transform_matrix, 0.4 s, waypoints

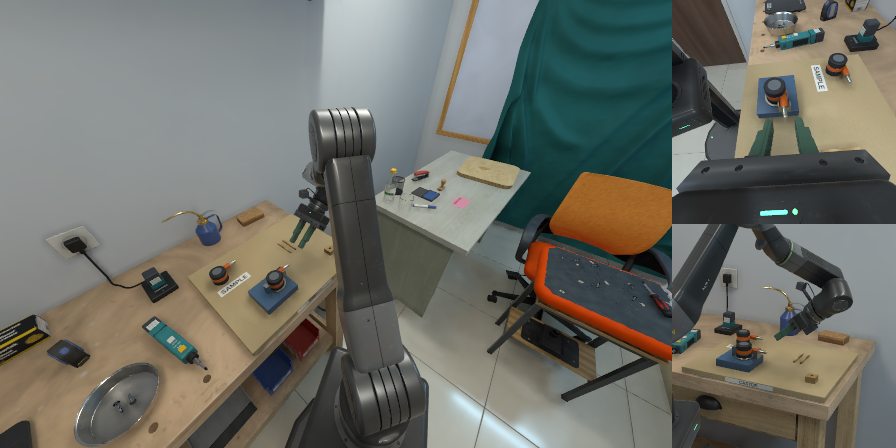R 378 335 139, -72 27 -64, 35 94 0, 30. Base. Camera -88 31 659, 73 26 -63, 34 -94 0
matrix: -0.603 0.347 -0.719 0.378 0.223 0.938 0.266 0.335 0.766 0.000 -0.643 0.139; gripper: 0.030
base: 0.000 0.000 0.000

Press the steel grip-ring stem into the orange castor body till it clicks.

done
